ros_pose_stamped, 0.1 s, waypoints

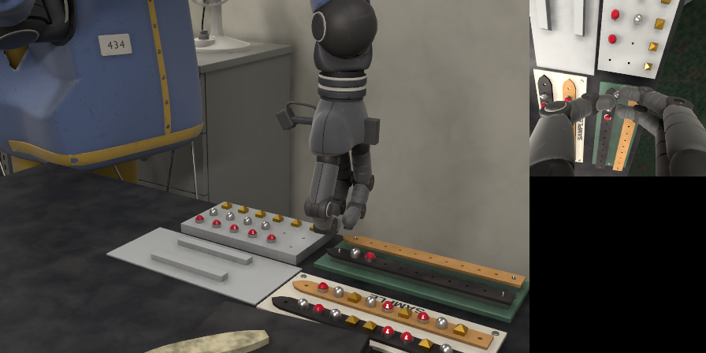R 818 -160 49, 0 0 -100, -29 96 0, 2, tips 0 -15 159, 15 12 161, -15 8 159. Base. Camera 1313 -801 396, -66 68 -32, 72 70 0
pose: {position: {x: 0.8184, y: -0.1596, z: 0.0489}, orientation: {x: 0.144, y: -0.990, z: 0.002, w: 0.003}}
gripper: {position: 0.0022}
thumb: {thumb_x: 0.0000, thumb_y: -0.0147, thumb_z: 0.1588}
index: {index_x: 0.0152, index_y: 0.0116, index_z: 0.1612}
middle: {middle_x: -0.0152, middle_y: 0.0084, middle_z: 0.1591}
base: {forward: 0.0000, left: 0.0000, turn_left: 0.000}

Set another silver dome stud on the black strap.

pose: {position: {x: 0.8416, y: -0.1575, z: 0.0490}, orientation: {x: 0.156, y: -0.988, z: 0.004, w: -0.001}}
gripper: {position: 0.0012}
thumb: {thumb_x: 0.0000, thumb_y: -0.0130, thumb_z: 0.1572}
index: {index_x: 0.0152, index_y: 0.0076, index_z: 0.1595}
middle: {middle_x: -0.0152, middle_y: 0.0087, middle_z: 0.1592}
base: {forward: -0.0004, left: 0.0004, turn_left: 0.000}
